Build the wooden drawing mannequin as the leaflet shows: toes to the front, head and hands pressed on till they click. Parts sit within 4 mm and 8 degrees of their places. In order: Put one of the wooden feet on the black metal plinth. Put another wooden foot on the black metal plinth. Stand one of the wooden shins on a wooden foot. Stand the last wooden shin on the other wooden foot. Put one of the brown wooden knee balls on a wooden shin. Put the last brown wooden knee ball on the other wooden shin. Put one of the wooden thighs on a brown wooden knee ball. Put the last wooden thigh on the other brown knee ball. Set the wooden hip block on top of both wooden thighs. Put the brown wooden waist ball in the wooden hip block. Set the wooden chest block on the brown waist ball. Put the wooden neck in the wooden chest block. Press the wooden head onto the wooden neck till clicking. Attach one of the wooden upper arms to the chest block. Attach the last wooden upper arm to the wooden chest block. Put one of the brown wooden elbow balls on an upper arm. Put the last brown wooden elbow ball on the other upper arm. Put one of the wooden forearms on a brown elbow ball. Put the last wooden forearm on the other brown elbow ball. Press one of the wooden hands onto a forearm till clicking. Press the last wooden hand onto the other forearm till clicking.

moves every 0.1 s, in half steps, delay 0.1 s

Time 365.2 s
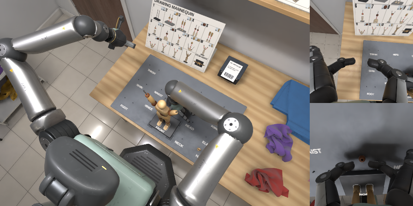C570 R504754335500600500582500443029t500475629i523602629m500523631r477600631e546646284 L449695407529587541582500443026t500523629i523400632m500479631r477397629e358632354

R503508498
R502510496
R502510496
R501510497
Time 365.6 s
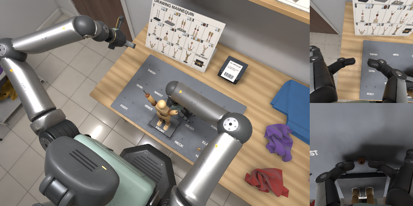C570 R505757335500600500582500443029t500475629i523602629m500523631r477600631e546648284 L449695407529587541582500443026t500523629i523400632m500479631r477397629e358632354

R501510497
R501510497
R502510499
R502510499
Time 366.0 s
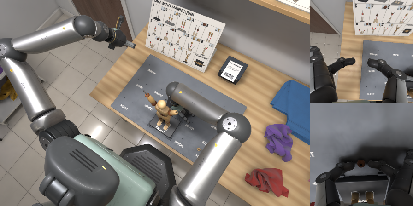C570 R505759335500600500582500443029t500475629i523602629m500523631r477600631e546649285 L449695407529587541582500443026t500523629i523400632m500479631r477397629e358632354

R501510497r500502498
R501498497r500502498
hold
Rr500503497
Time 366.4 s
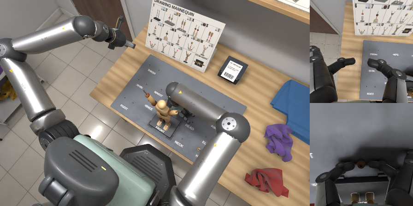C570 R505759335500600500582500443029t500476629i523602629m500523630r477600631e546650285 L449695407529587541582500443026t500523629i523400632m500479631r477397629e358632354

Rr500499501
Rr500499500
hold
Rt500503500m500497500r500503497
Rt500505500m500495500
hold
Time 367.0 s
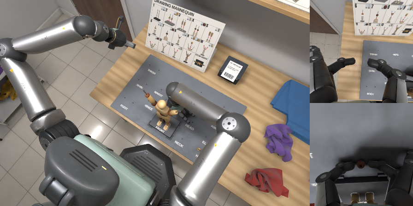C570 R505759335501600500582499443027t500477629i523602629m500521630r477600632e546649285 L449695407529587541582500443026t500523629i523400632m500479631r477397629e358632354

Rt500504500m500495500
Rt500503500m500495500r500502498
Rm500495500
Rt500503500m500495500
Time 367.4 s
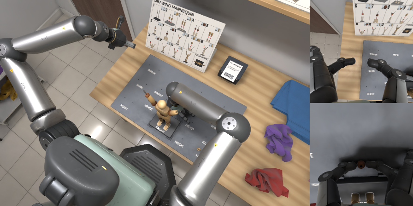C570 R505759335500600500582500443017t500481629i523602629m500516631r477600631e546649285 L449695407529587541582500443026t500523629i523400632m500479631r477397629e358632354

R501500497t500499499m500499499
Rt500501498i500497503m500496497r500500499
Rt500502498i500494505r500497503
Rt500504499m500495498r500495504
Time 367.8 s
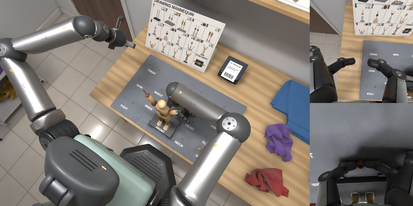C570 R505759335500600500582500443016t500481629i523602630m500514630r477600632e546650285 L449695407529587541582500443026t500523629i523400632m500479631r477397629e358632354

Ri500494505r500494505
R499502498t500503499i500494505r500493505
Rt500503499i500494505
R499500498i500493505m500495498r500493505
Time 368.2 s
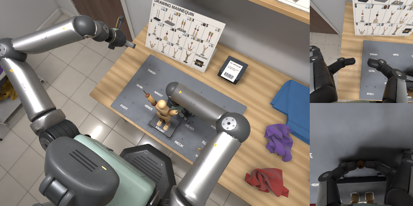C570 R505759335501600500582499443014t500482629i523598633m500514630r477598633e545649285 L449695407529587541582500443026t500523629i523400632m500479631r477397629e358632354

hold
hold
Ri500494505r500493505
hold
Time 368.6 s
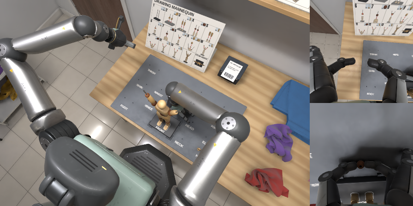C570 R505759335502600499582498443014t500482629i523596634m500514630r477597634e545649285 L449695407529587541582500443026t500523629i523400632m500479631r477397629e358632354

hold
R499490498501500502500
R499480498502500503500
R511462495i500497502r500493504
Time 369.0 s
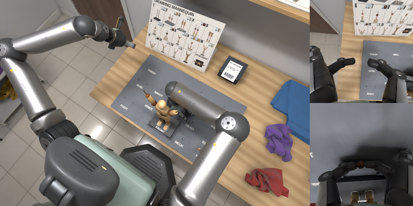C570 R505757335501600499582499443014t500482629i523592638m500514630r477591638e545648285 L449695408529587541582500443026t500523629i523400632m500479631r477397629e358632354

R526446489r500494504
R551442479
R574442473i500498501r500495503
R582444470r500498501
